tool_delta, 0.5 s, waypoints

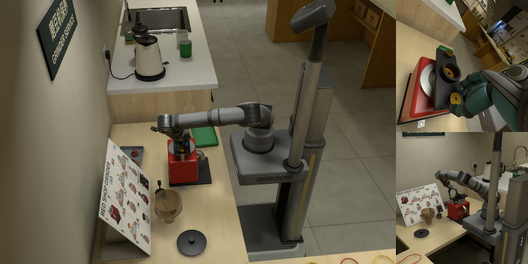R -82 1024 1197, -1 100 0, 59 1 80, 29, tips 13 17 104, 20 59 105, 6 60 105. Base. Camera 1252, -1 62 78, 100 1 0

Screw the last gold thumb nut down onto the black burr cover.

R500499496501499344504t500499500i500503501m500503500 B500500500
